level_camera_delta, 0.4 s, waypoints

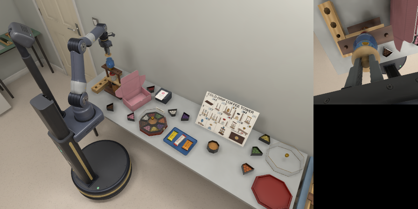R -455 1015 1559, 1 100 0, 80 0 -60, 16. Base. Camera 1476, -3 73 68, 100 4 0

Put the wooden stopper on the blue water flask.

R500508500500500500484 B500500500
